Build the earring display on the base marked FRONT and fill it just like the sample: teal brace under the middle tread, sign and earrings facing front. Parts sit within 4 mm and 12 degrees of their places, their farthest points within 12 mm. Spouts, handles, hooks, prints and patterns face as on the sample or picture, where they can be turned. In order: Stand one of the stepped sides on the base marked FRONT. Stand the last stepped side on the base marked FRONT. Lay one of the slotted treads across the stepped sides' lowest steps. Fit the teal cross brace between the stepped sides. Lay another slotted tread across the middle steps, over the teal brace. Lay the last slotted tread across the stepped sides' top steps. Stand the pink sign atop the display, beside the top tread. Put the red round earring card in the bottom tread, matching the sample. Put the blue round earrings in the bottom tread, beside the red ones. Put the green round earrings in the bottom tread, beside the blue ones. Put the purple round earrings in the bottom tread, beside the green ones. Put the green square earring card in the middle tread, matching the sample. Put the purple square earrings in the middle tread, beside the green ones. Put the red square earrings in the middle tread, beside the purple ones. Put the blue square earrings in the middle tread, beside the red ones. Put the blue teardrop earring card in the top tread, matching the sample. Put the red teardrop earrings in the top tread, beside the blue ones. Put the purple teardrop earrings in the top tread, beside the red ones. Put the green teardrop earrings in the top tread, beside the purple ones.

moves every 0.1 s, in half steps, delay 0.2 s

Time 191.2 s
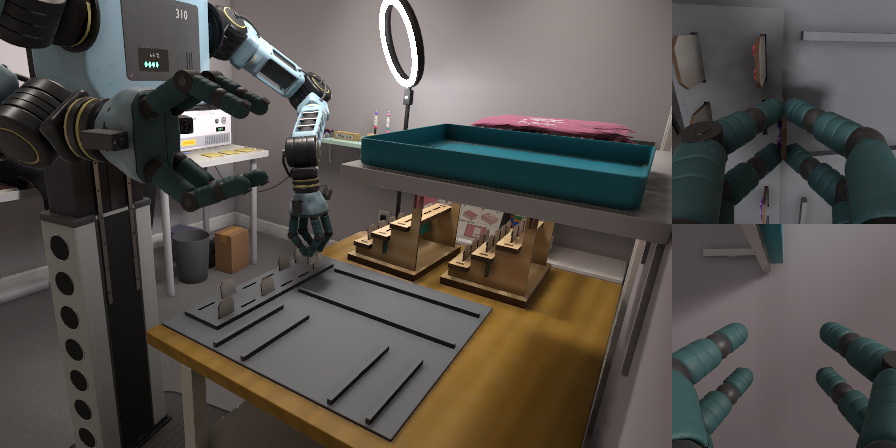C518 R485512353596500474500400500047t518468631i519532631m481532631r481468631e363479372 L500591501515599492584484448000t519507630i519493630m481493630r481507630e487511578

L613440575500494494500
L603442590
L599450601
L600460603500502500500
L606474605498506500500
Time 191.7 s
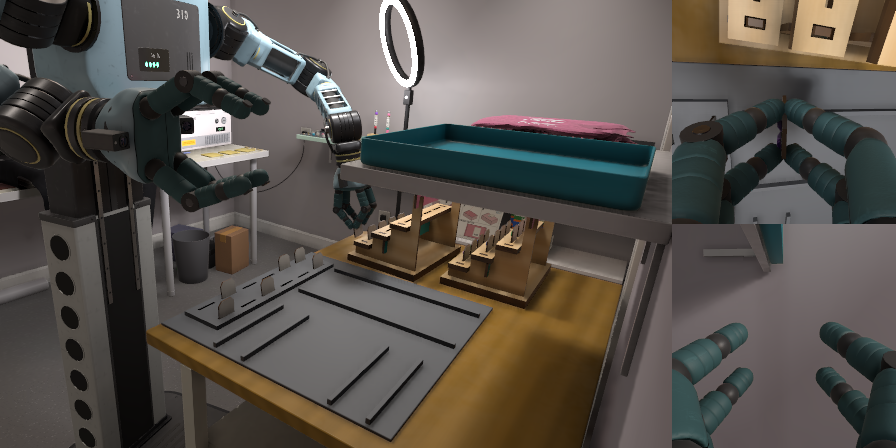C518 R485512353597500474500400500047t518468631i519532631m481532631r481468631e363479372 L525578518519598492585480451000t519507630i519493630m481493630r481507630e485500588

L608484603498510500500
L606488603498514500500
L596492602498516500500e504484501
L579502590499514498500e505490497
L560512573499512498500e506504491
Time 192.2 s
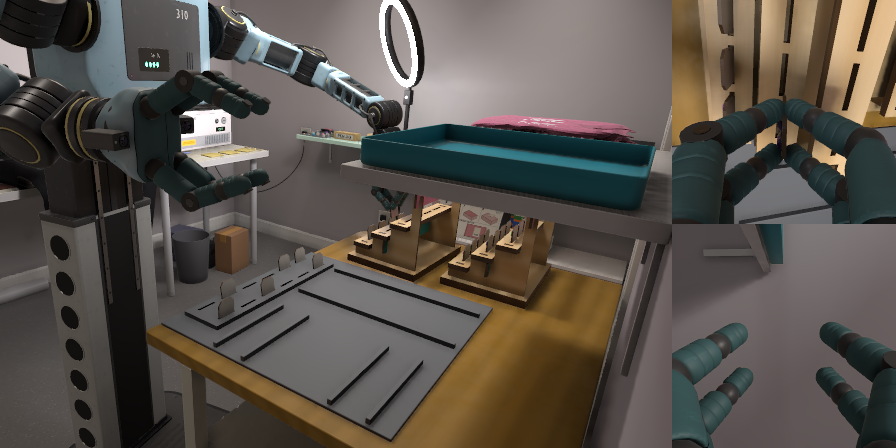C518 R485512353597501474501400500047t518468631i519532631m481532631r481468631e363479372 L548574540517598489581480445000t519507630i519493630m481493630r481507630e483494592

L535524548499508498500e507512489
L516530527500506498500
L504522509
hold
hold
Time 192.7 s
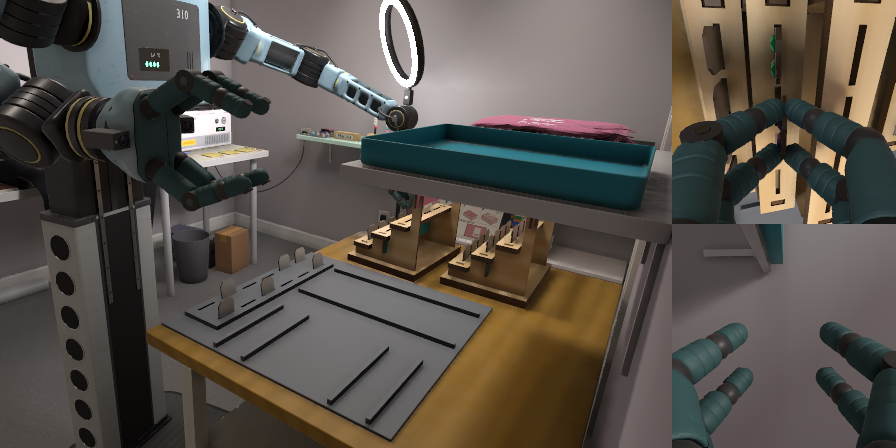C518 R485512353596501474501400500047t518468631i519532631m481532631r481468631e363479372 L557579551517598487577478440000t519507630i519493630m481493630r481507630e484496590

hold
L498500501
hold
L498502501
L495504503
L493506504
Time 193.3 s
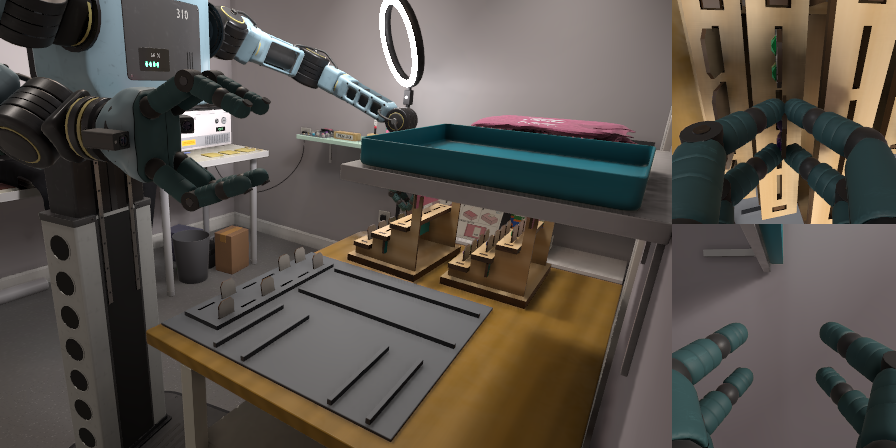C518 R485512353596501474500400500047t518468631i519532631m481532631r481468631e363479372 L557579551517598487577478440000t519507630i519493630m481493630r481507630e484496590

L493506504
L495508503
L498510501
L500512500
L500510500503500503500
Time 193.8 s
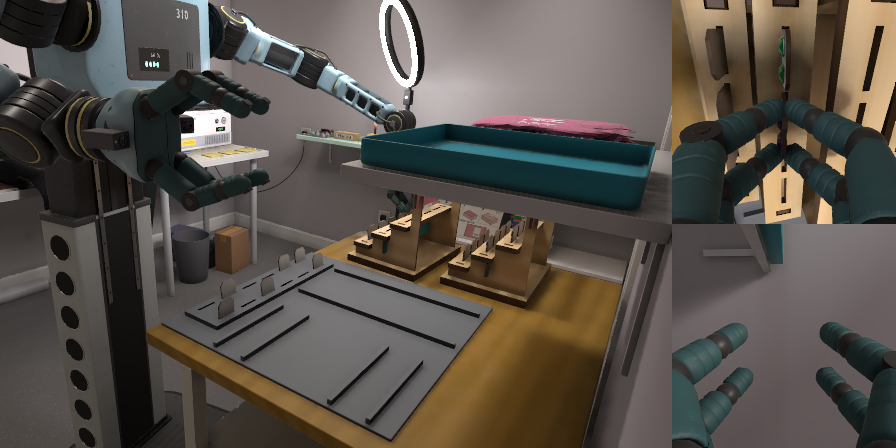C518 R485512353596501474500400500047t518468631i519532631m481532631r481468631e363479372 L556581551517598487577478440000t519507630i519493630m481493630r481507630e484496590

L500508498
L501510496505500505500
hold
L497500503498500500500r500488494
L497500503
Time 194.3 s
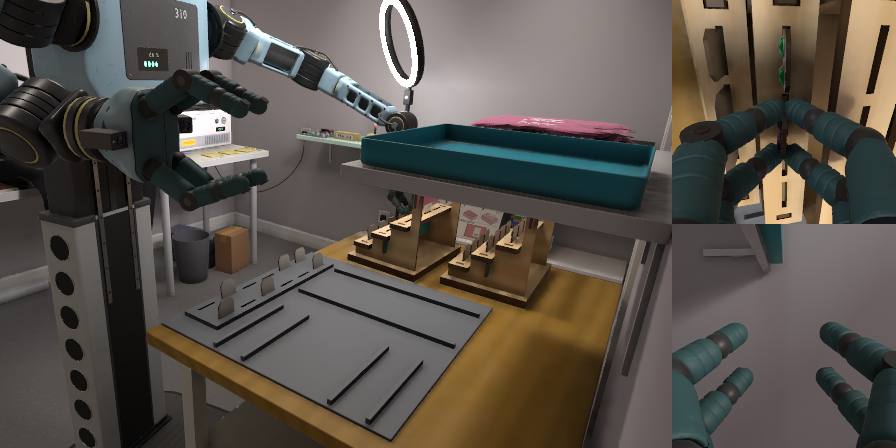C518 R485512353596500474500400500047t518468631i519532631m481532631r481468631e363479372 L556582551515598489578481440000t519507630i519494630m481493630r481506630e485497588

L497502503499500498500
hold
hold
hold
L498494500
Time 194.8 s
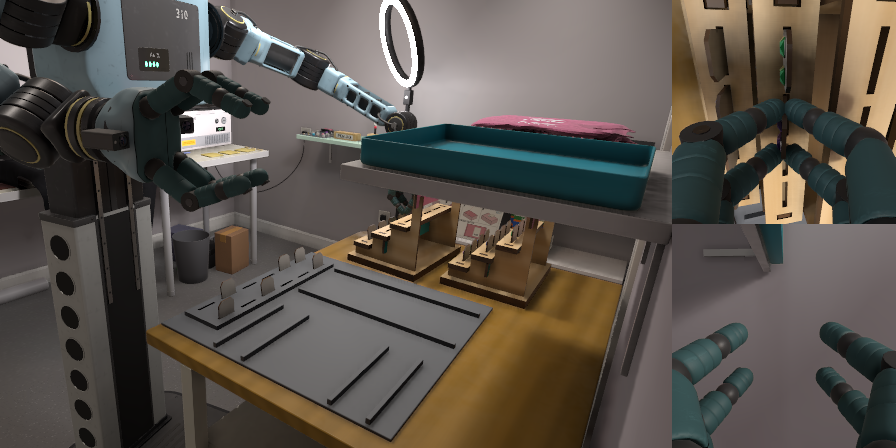C518 R485512353596501474500400500047t518468631i519532631m481532631r481468631e363479372 L556582551516598488577480440000t519507630i519493630m481493630r481507630e485497590

L498486500
L500482498499498498500
L500482498
L500490500
L500498500
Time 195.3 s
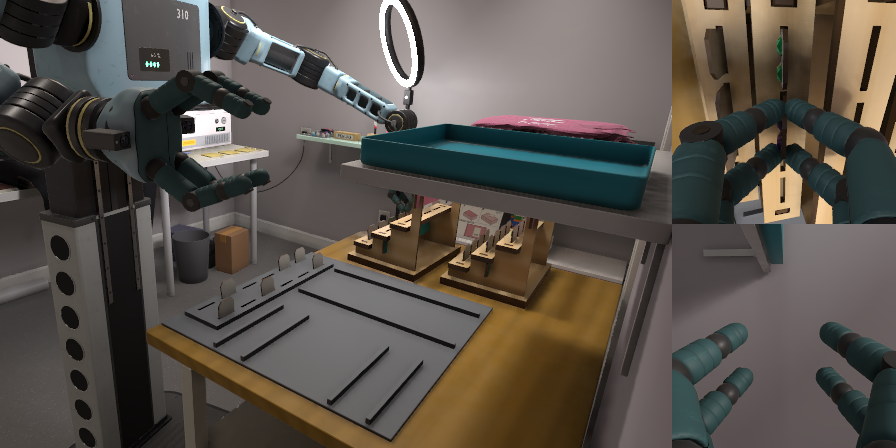C518 R485512353596501474500400500047t518468631i519532631m481532631r481468631e363479372 L556580551517598488578479440000t519507630i519493630m481493630r481507630e484496590

hold
L498502500
hold
hold
hold
hold
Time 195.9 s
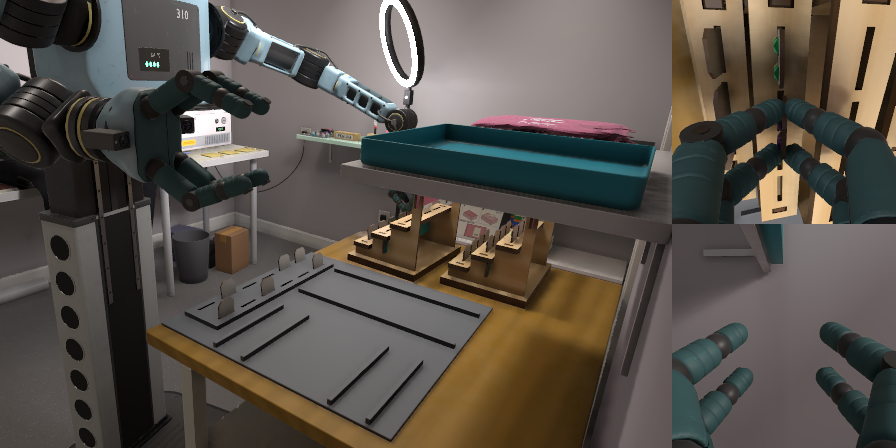C518 R485512353596501474500400500047t518468631i519532631m481532631r481468631e363479372 L556580551517598488578479441000t519507630i519493630m481493630r481507630e484496590

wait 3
L496502501
L495506503498500500500
L495508505
L495510503
L498510501
L500510498502500500500
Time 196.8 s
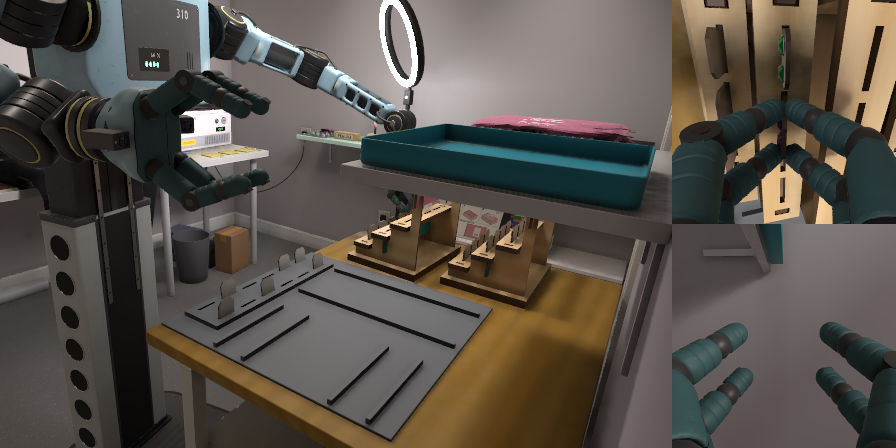C518 R485512353596501474500400500047t518468631i519532631m481532631r481468631e363479372 L556581551518598487578478441000t519507630i519493630m481493630r481507630e484496591

L500508498503498503500
L500510498505500505500
L503512497503500505500
L500500502500500500500
hold
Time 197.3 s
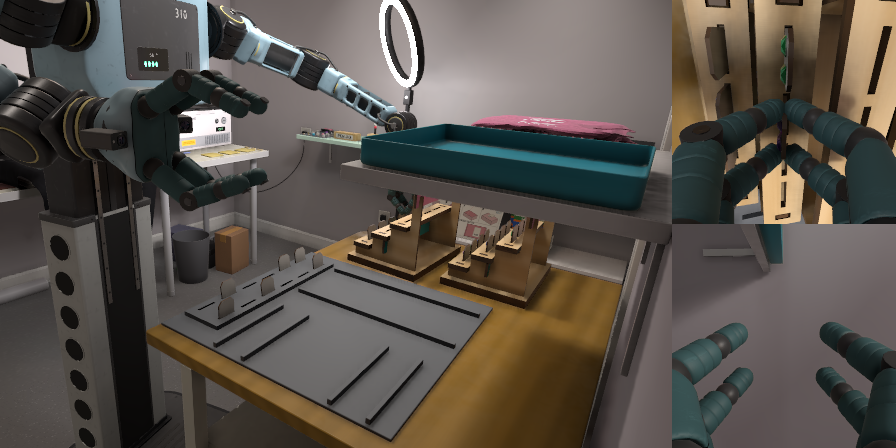C518 R485512353596500474500400500047t518468631i519532631m481532631r481468631e363479372 L556582551516598489578481441000t519507630i519494630m481493630r481507630e485497589

hold
hold
hold
Li499514494m499513494r499488495
hold
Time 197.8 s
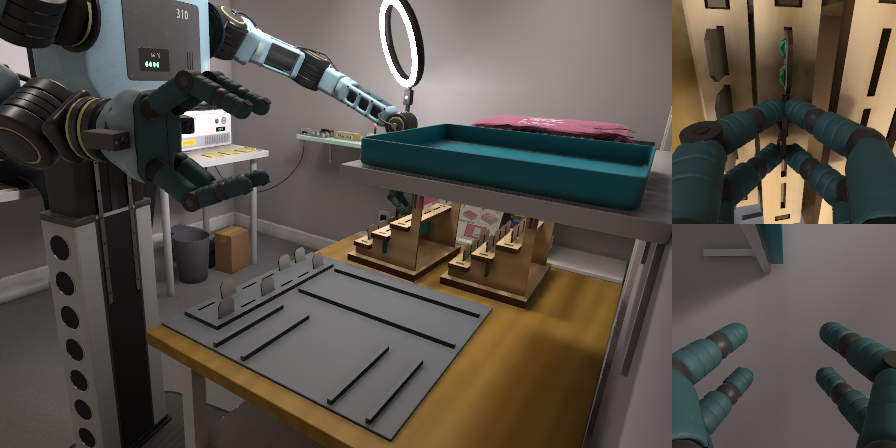C518 R485512353596501474500400500047t518468631i519532631m481532631r481468631e363479372 L556582551516598489578480441000t519507630i519493630m481493630r481507630e485497589

L496492499
L496484499498500500500
L498480500497500497500
L500482498
L500490500499500498500t500490495i499514492m499514493r499488494
L500500500
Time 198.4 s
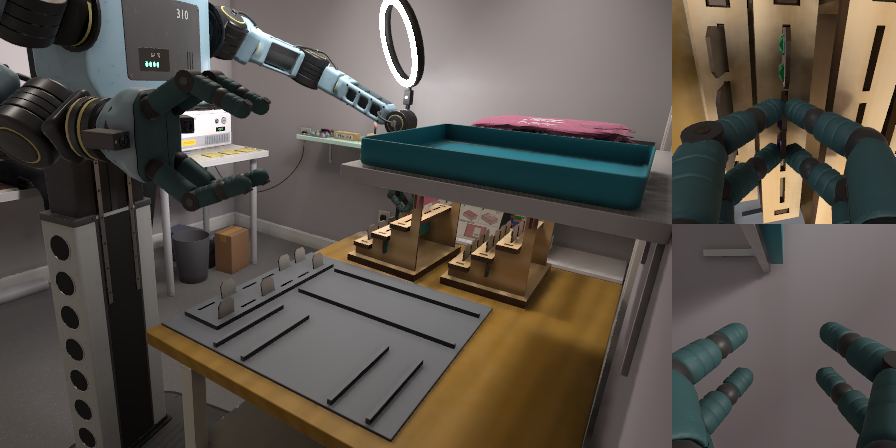C518 R485512353596501474500400500047t518468631i519532631m481532631r481468631e363478372 L556580551517598488578479441000t519507630i519493631m481492630r481507630e484496591

hold
hold
hold
hold
L498502500
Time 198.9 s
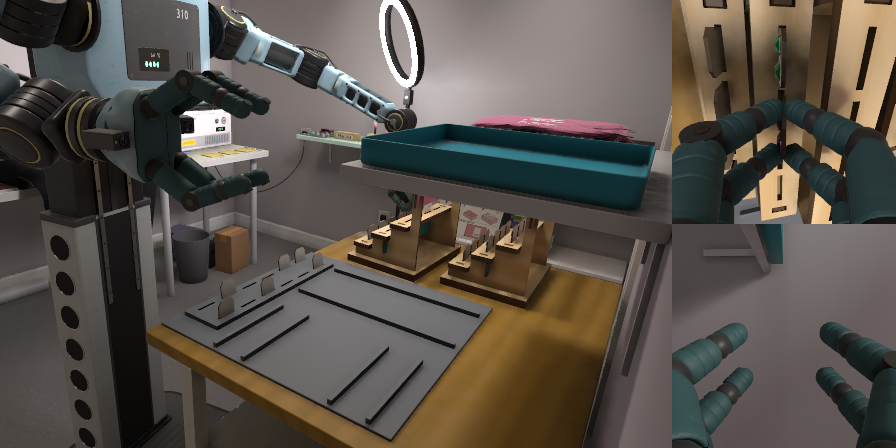C518 R485512353596501474500400500047t518468631i519532631m481532631r481468631e363479372 L556580551518598487578478441000t519507630i519493630m481492630r481507630e484496591

L498506500
L498510501500500498500
L498512501
L498510501
L498510500501500502500
L500508500503500505500
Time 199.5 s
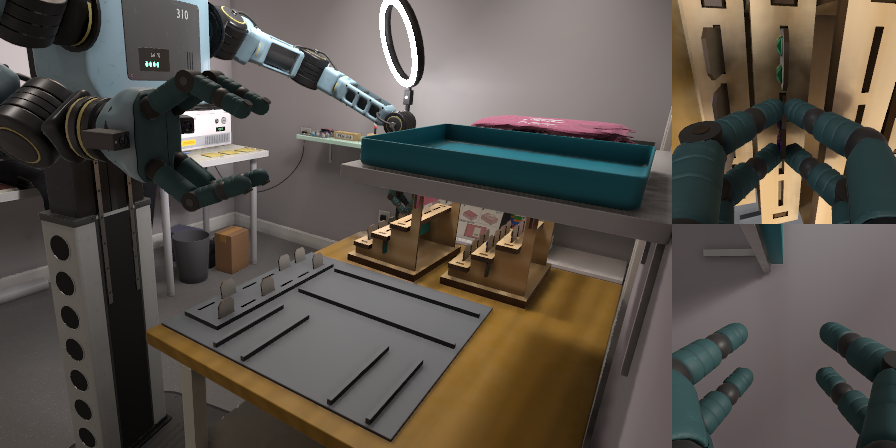C518 R485512353596501474500400500047t518468631i519532631m481532631r481468631e363479372 L556582551518598488578478441000t519507630i519493630m481492630r481507630e484497590

L500508498505500505500
L500506498505500505500
hold
hold
hold
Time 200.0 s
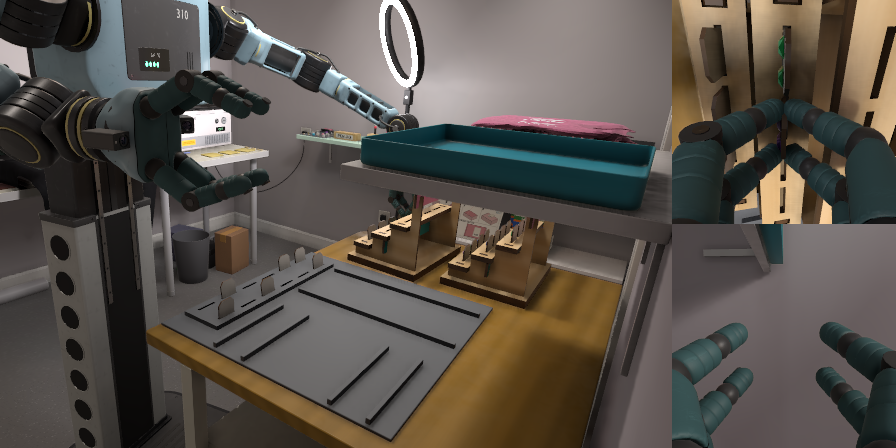C518 R485512353596501474500400500047t518468631i519532631m481532631r481468631e363479372 L557584551515598490579482441000t519507630i519493630m481492630r481507630e486498588

L498498500t500494498i499509496m499509496r499493497
Lt500499500i500502500m500501500r500499500
L498496501t500502500i500498500m500498500r500502500
L498496501t500504500i500496500m500496500r500504500
L495486503i500496499
L493474502m500497500
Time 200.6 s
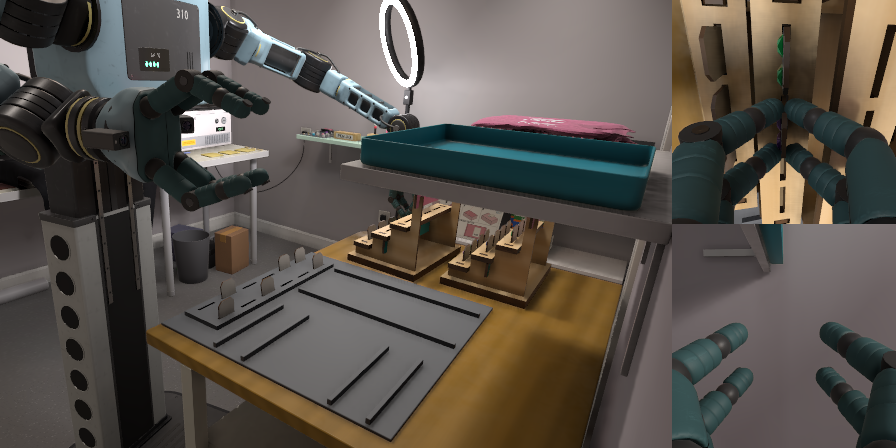C518 R485512353596501474500400500047t518468631i519532631m481532631r481468631e363479372 L557583551515598491579483441001t519509630i519491631m481491631r481509631e486498588

L484460498t500502500i500497500r500503500
L472458489t500502500m500498500r500503500
L449470467501500502500t500502501i500498501
L427490445503500505500t500502501
L405510427502500507500m500499501r500501501
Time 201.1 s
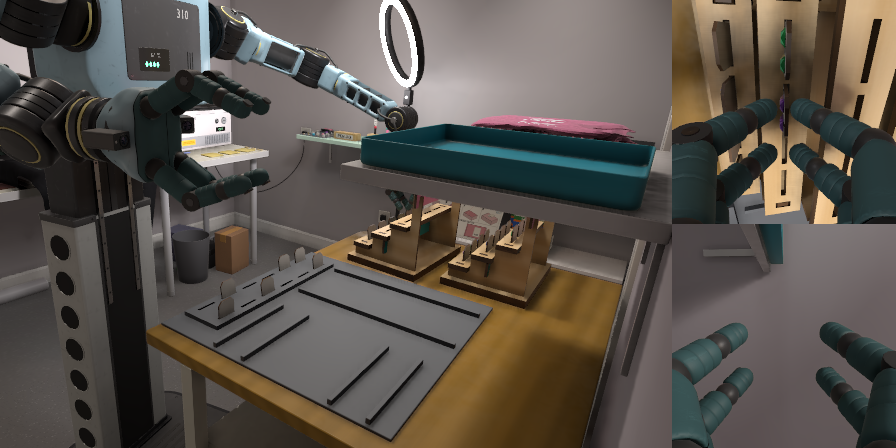C518 R485512353596501474500400500047t518468631i519532631m481532631r481468631e363478372 L553577550515598491579482441009t519513630i519487630m481487631r481513630e483494592

L391524417502500507500i500499500
L381536417
L378542420501498504500
L377548422501496504500
L379548425
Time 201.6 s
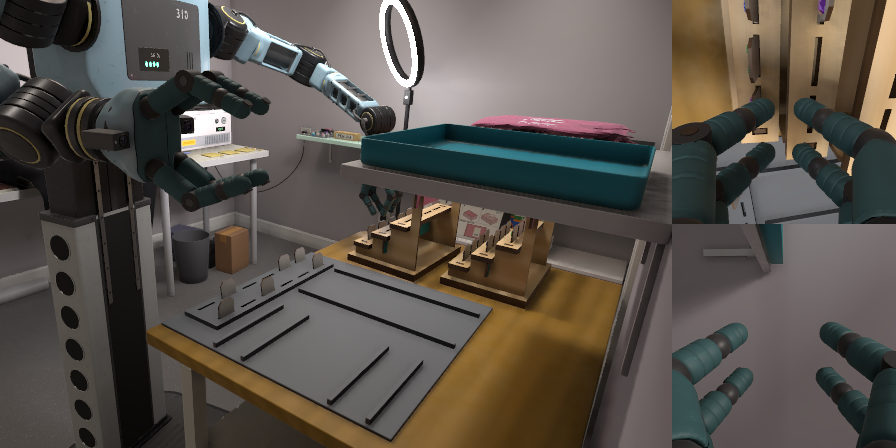C518 R485512353596501474500400500047t518468631i519532631m481532631r481468631e363479372 L531581533512599493579486441012t519514631i519486631m481486631r481514631e482496593

L381544425500496502500
L383538430498496501500e509538471
L399538442498494501500
L420540455
L453546472
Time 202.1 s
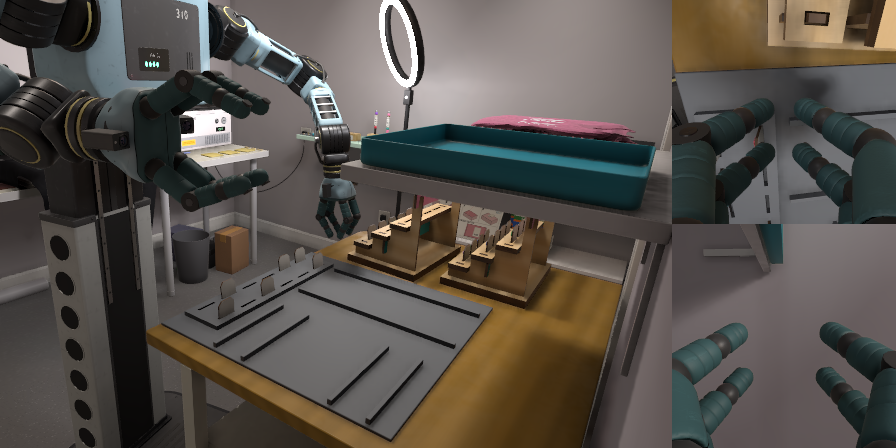C518 R485512353596501474500400500047t518468631i519532631m481532631r481468631e363479372 L505591517511599494581488443013t519514631i519486631m481486631r481514631e483505587

L481550485
L497546495
L500538498498500500500
L500522500
L500510502
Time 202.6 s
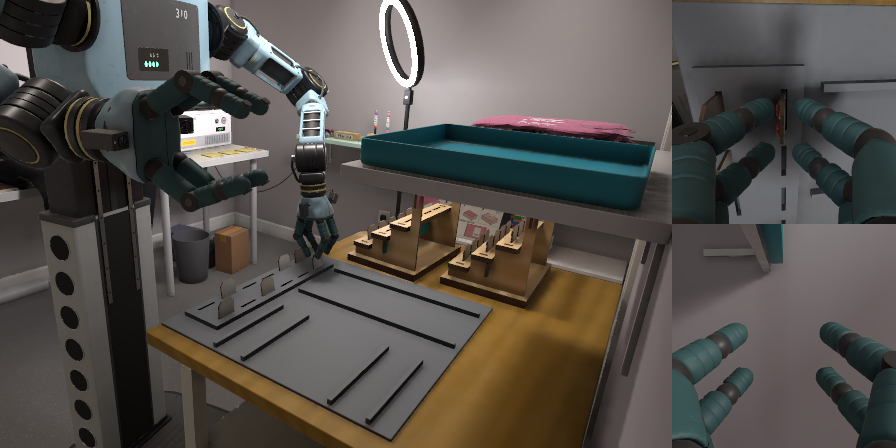C518 R485512353596501474501400499047t518468631i519532631m481532631r481468631e363479372 L498601511510599494582488444013t519514631i519486631m481486631r481514631e484512582

hold
hold
hold
hold
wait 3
L500500502
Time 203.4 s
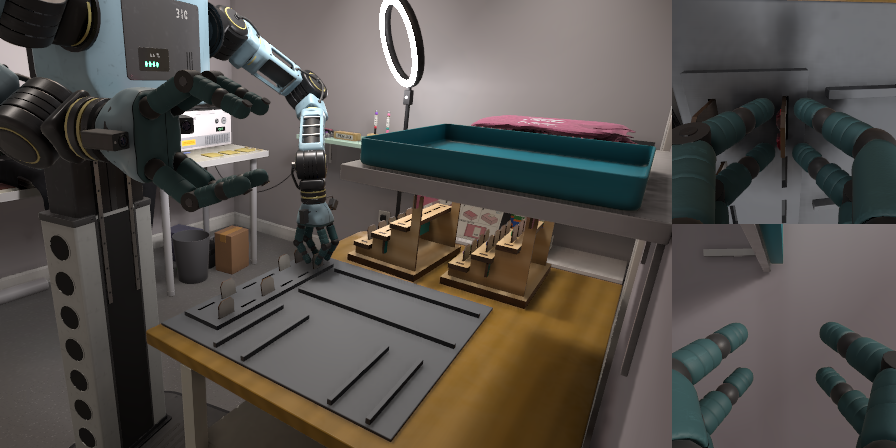C518 R485512353596501474500400500047t518468631i519532631m481532631r481468631e363479372 L498603511510599493582488445013t519514631i519486631m481486631r481514631e483512582

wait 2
Lt500494500i500505500m500506500r500494500
hold
Lt500494499m500506499r500494499
Lt500494499i500505500m500506499r500494499
L500492502t500495500i500505500m500501500r500495500
L498480501t499500500i500501500m500501500r500499500
L507464504t500497498i500506497m500508496r500494497
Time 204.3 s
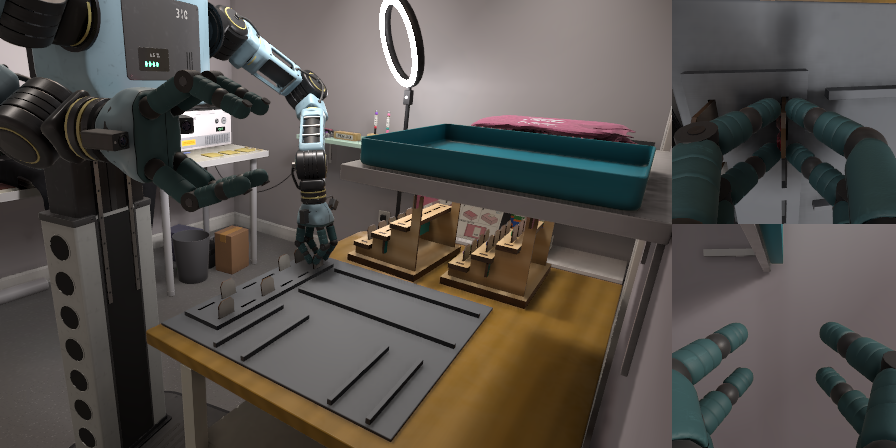C518 R485512353596501474500400500047t518468631i519532631m481532631r481468631e363479372 L498603511510599493582488444001t519507631i519491631m481491632r481508631e483512582

L523448506499498498500t500493495i500513493m500515493r500488493
L553436509497500495500t500489495i500516492m500518491r500484492
L584430517495500495500t500490495r500485492
L604422530495502495500i500514493m500516492
L605414549495504497500
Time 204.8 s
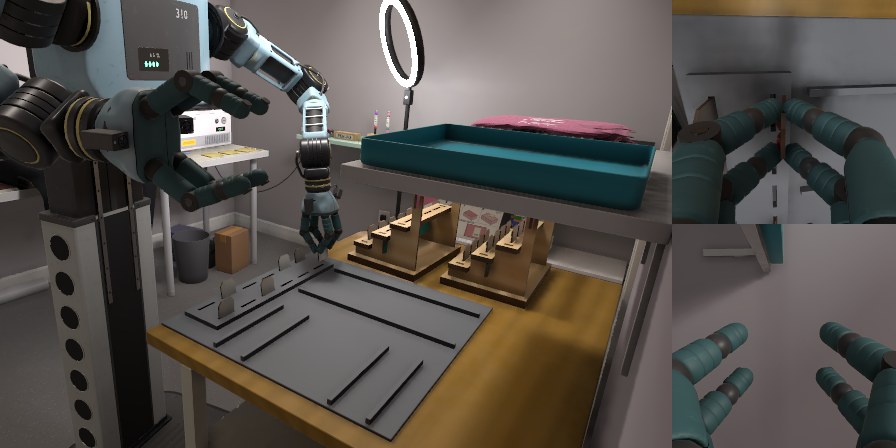C518 R485512353596500474500400500047t518468631i519532631m481532631r481468631e363479372 L504593512512599492582486445000t519506630i519492630m481492631r481507631e484506586

L606420563
L612438573497506497500
L616460580497506495500
L618474587498506493500
L605486584
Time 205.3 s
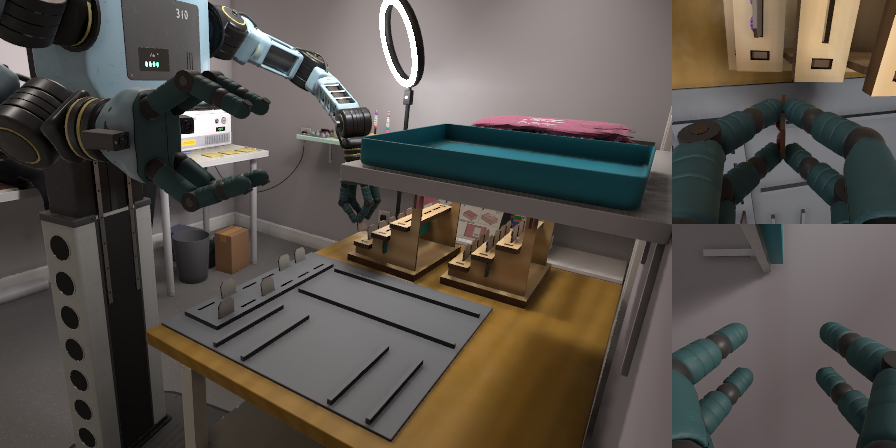C518 R485512353597500474500400500047t518468631i519532631m481532631r481468631e363479372 L528577524514598488580482443000t519506630i519492630m481492631r481507631e483496592

L585500575500504494500
L557516553
L531528532
L513526516
L500516506
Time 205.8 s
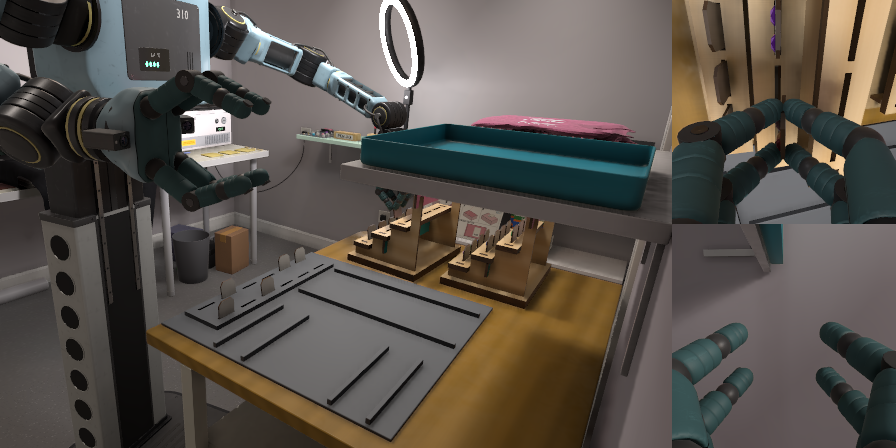C518 R485512353596501474501400500047t518468631i519532631m481532631r481468631e363478372 L548576540517598486578479441000t519506630i519492630m481493631r481507631e483496592

L498506501
L498502500500500498500
hold
hold
L498500501
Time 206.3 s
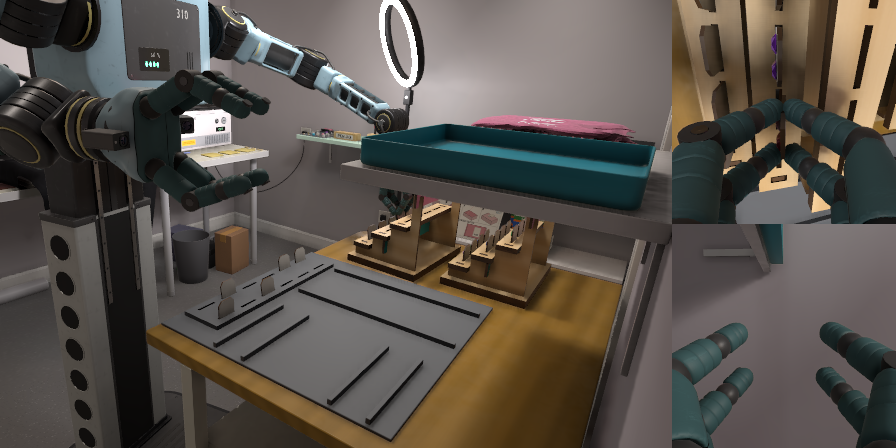C518 R485512353596501474500400500047t518468631i519532631m481532631r481468631e363478372 L549580541517598487577478440000t519506630i519492630m481493631r481507631e483497591

L495502503500502498500
L493504504
L493506504502502499500
L495506505
L497510503
L498512501
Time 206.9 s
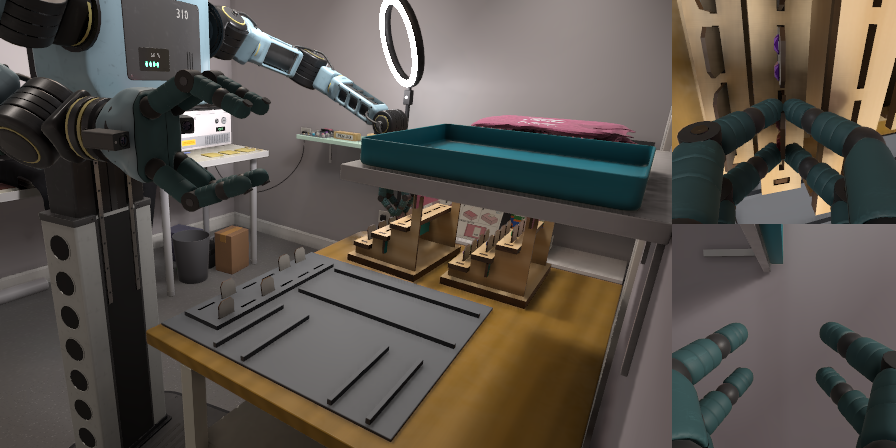C518 R485512353596501474500400500047t518468631i519532631m481532631r481468631e363478372 L549580541518598488576478439000t519506630i519492630m481492631r481507631e483497591

L500510498501500502500e509502490
L501508496503500503500e512504486
L503506497505500505500e512506484
L500506498e512506486
hold
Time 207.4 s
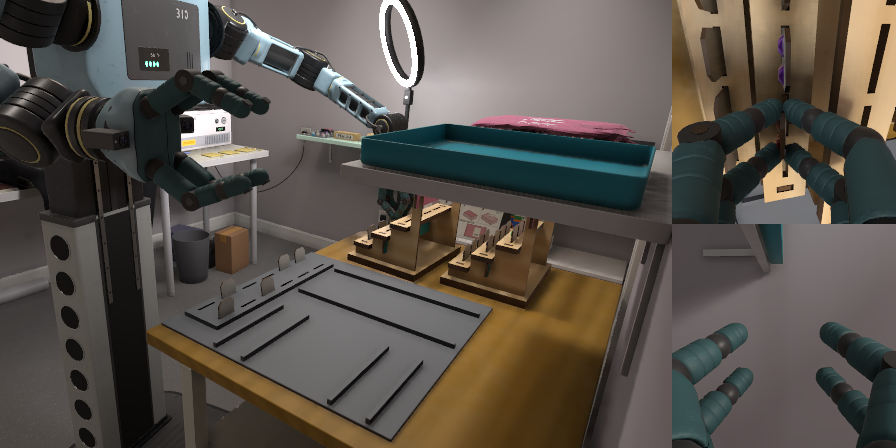C518 R485512353596501474500400500047t518468631i519532631m481532631r481468631e363478372 L549583541517598489577480439000t519506630i519492630m481492631r481507631e484497590

L500500500
L500498500500500500500
hold
hold
Lt500495498i500509496m500510496r500491496
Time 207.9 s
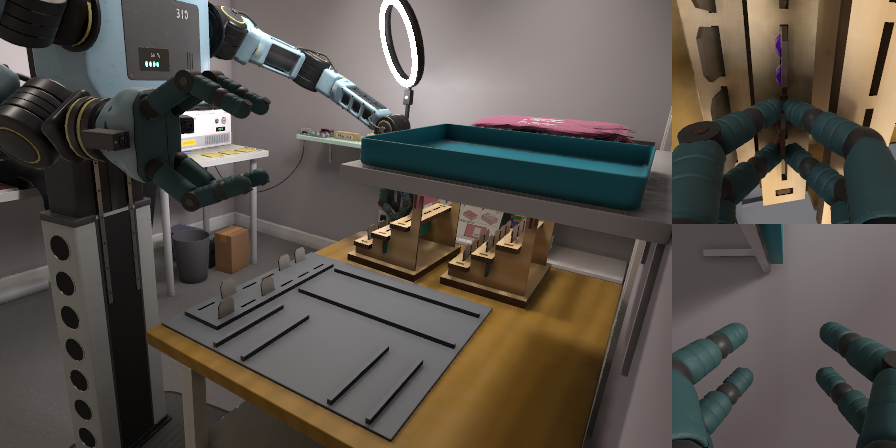C518 R485512353596501474500400500047t518468631i519532631m481532631r481468631e363478372 L549584541515598490577482439000t519506630i519492630m481492631r481507631e485498589

L498496501t500499499i500502499m500502499r500498499
Lt500502500i500498500m500498500r500502500
L498496501t500504500i500496500m500496500r500504500
L497486503t500505500i500494500m500494500r500506500
L493474502t500506500i500494500r500506500
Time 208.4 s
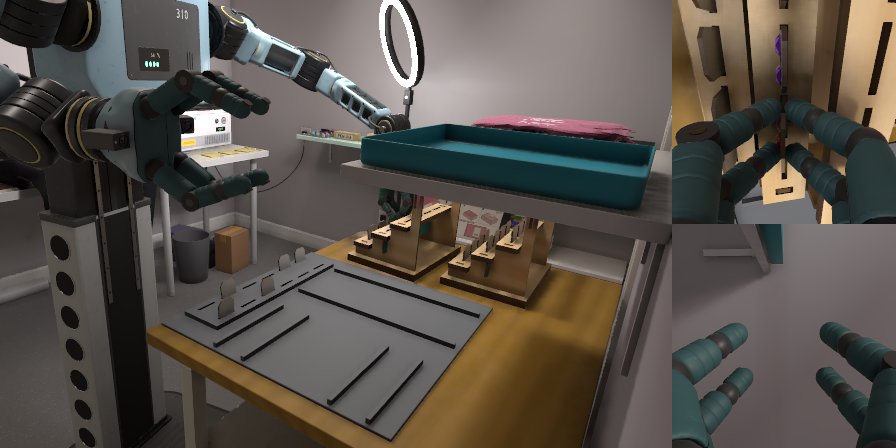C518 R485512353596501474500400500047t518468631i519532631m481532631r481468631e363478372 L549583541515598490577482439003t519509630i519490631m481490631r481509631e485497589

L485466494501500502500i500497500r500504500
L472466481t500502501
L450476453505498505500
L428486426504496507500
L411498404506496510500
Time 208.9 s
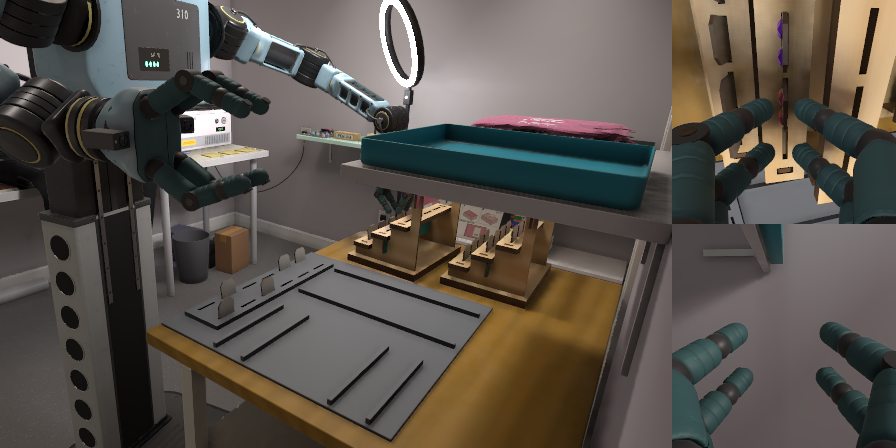C518 R485512353596501474500400500047t518468631i519532631m481532631r481468631e363478372 L545577538514599491577484439013t519515631i519485631m481485631r481514631e484495591

L402508395506496510500
L397516390
L397522390502498507500
L397526392503498505500
L397530392501498504500e526544430
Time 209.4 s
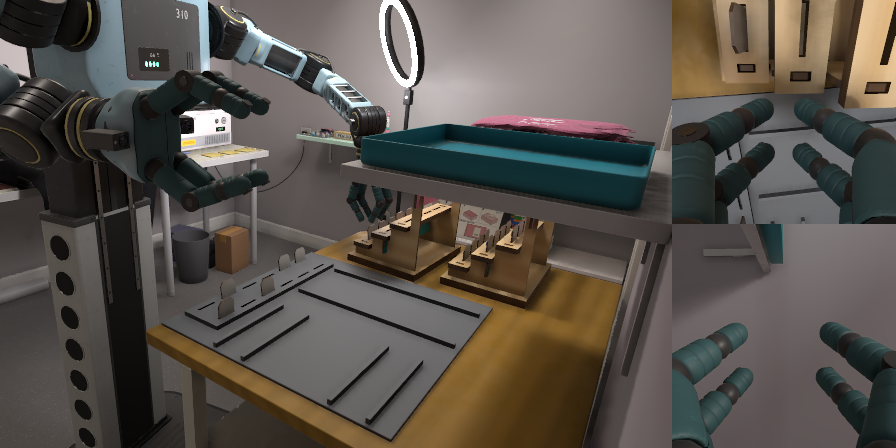C518 R485512353596501474500400500047t518468631i519532631m481532631r481468631e363478372 L524579515509600496580490441013t519514631i519485631m481485631r481515631e488501584

L397530394
L396530396500498502500
L394528395
L392528397
L390524396498498500500
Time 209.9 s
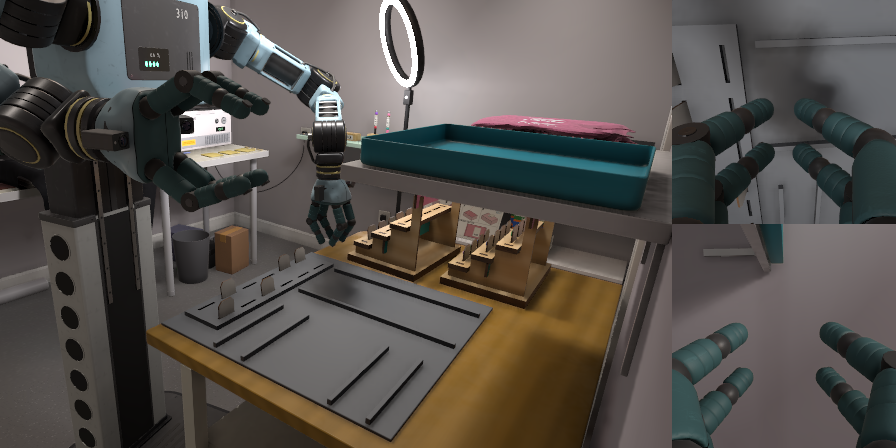C518 R485512353596501474501400499047t518468631i519532631m481532631r481468631e363478372 L501586491507600497581493442013t519514631i519485631m481485631r481515631e492512567

L389522398
L389518400496498499500
L388518402496498499500
L386516404495498497500
L389516407495498497500
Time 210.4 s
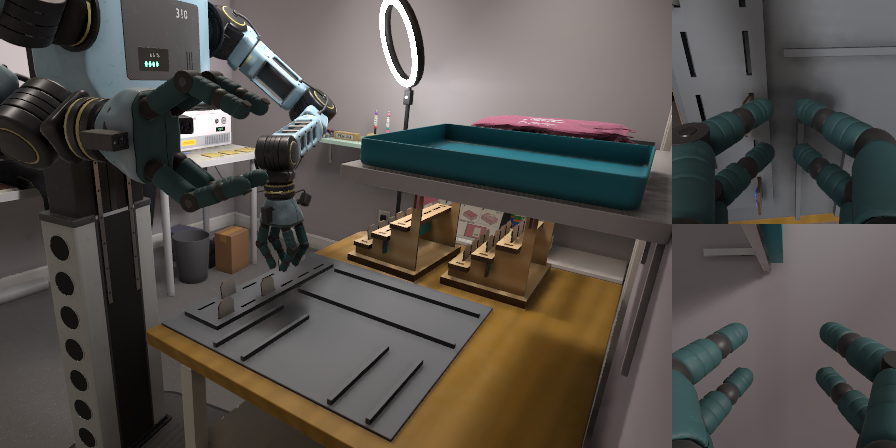C518 R485512352596501474500400499047t518468631i519532631m481532631r481468631e363478372 L477591468507600497582492443013t519514631i519485631m481485631r481515631e489524544

L402518420495498497500
L421524435495498497500
L452532459
L477538478
L496540493
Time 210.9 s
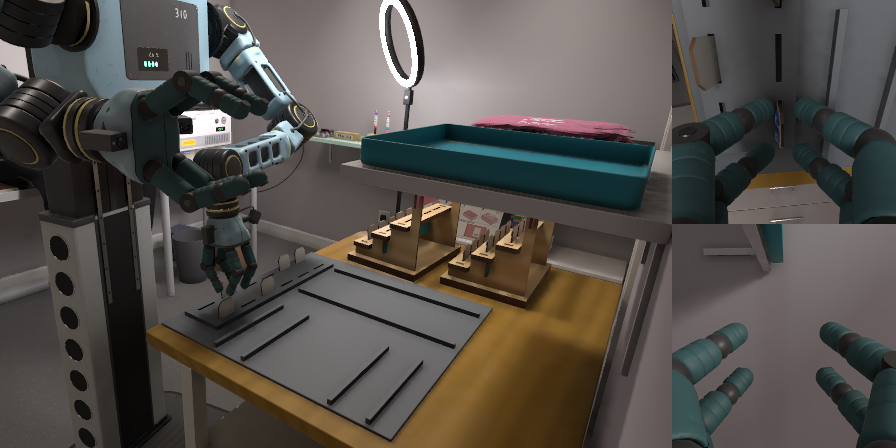C518 R485512352596501474500400499047t518468631i519532631m481532631r481468631e363478372 L457596450510599494582488445013t519514631i519485631m481485631r481515631e478530525

L500536498
L502522500
hold
hold
hold
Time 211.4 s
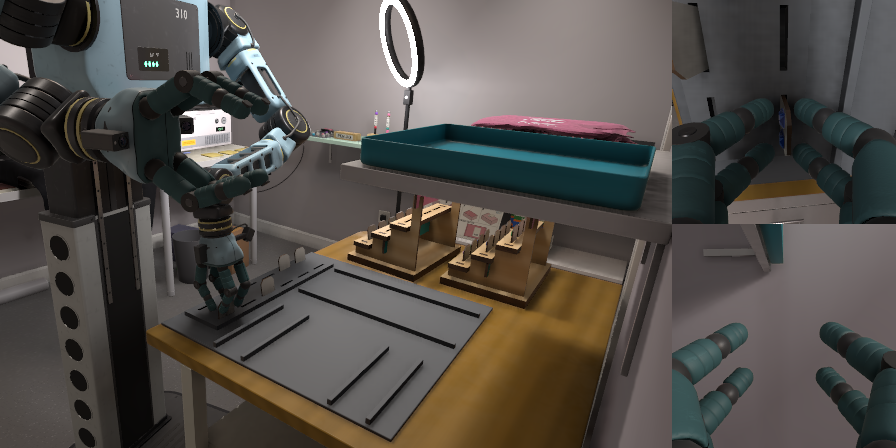C518 R485512353596501474500400499047t518468631i519532631m481532631r481468631e363478372 L456603449510599494582488445013t519514631i519485631m481485631r481515631e476532523

hold
Lt500494500i500504500m500505500r500495500
L499500504
Lt500494500i500504500m500505500r500495500
Lt500494500i500504500m500506500r500495500
Li500504500m500506500r500495500
Lt500499499i500504500m500501499r500495500
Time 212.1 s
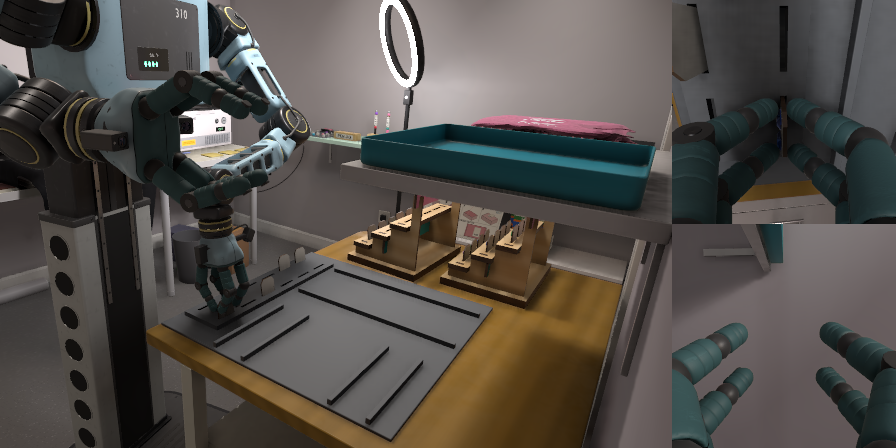C518 R485512352596501474500400499047t518468631i519532631m481532631r481468631e363478372 L456603449510599493582488445003t519508631i519489631m481490631r481510631e476532523

Lt500496498i500503499m500505498r500497499
Lt500492496i500509496m500512494r500491495
Lt500488494i500515492m500518491r500486492
Li500515492r500485492
L498492501r500486493
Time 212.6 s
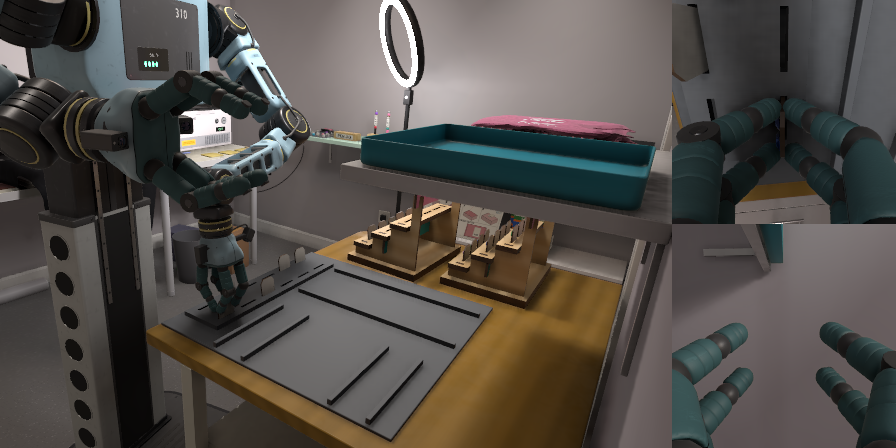C518 R485512352596501474500400499047t518468631i519532631m481532631r481468631e363478372 L456603449510599493582488445000t519506631i519491631m481492631r481507631e476532523

L497478503
L499458506
L503434511500500502500
L517422521501500504500
L543424533500500506500
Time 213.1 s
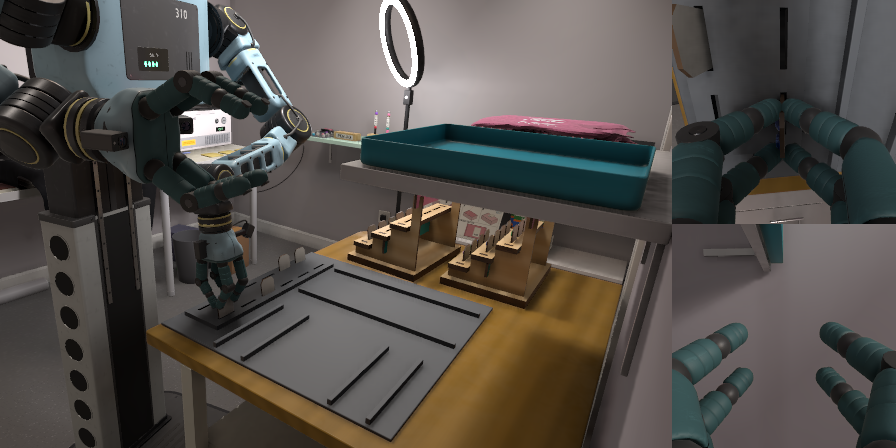C518 R485512352597501474500400499047t518468631i519532631m481532631r481468631e363478372 L456598449510599493582488445000t519505631i519491630m481492631r481506631e478530524

L572440551502502509500
L600458570502502509500
L615472586502502509500
L620478598
L617482603500502502500
